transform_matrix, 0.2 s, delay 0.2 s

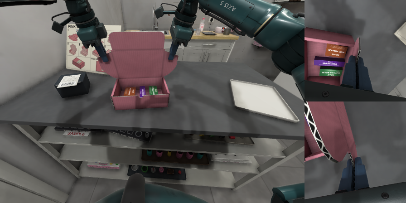R 586 -149 184, 27 15 -95, 96 -8 26, 2. L 595 122 185, 26 -15 -95, 97 1 26, 2. Camera 115 -11 330, 77 -10 -63, -12 -99 0
right matrix: 0.039 0.963 0.268 0.586 0.984 -0.083 0.155 -0.149 0.171 0.257 -0.951 0.184; gripper: 0.002
left matrix: 0.026 0.966 0.258 0.595 0.988 0.014 -0.153 0.122 -0.152 0.259 -0.954 0.185; gripper: 0.002

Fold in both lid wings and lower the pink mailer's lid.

right matrix: 0.192 0.936 0.296 0.580 0.959 -0.243 0.147 -0.148 0.210 0.255 -0.944 0.183; gripper: 0.000
left matrix: -0.127 0.950 0.285 0.590 0.972 0.176 -0.153 0.122 -0.195 0.257 -0.946 0.183; gripper: 0.000
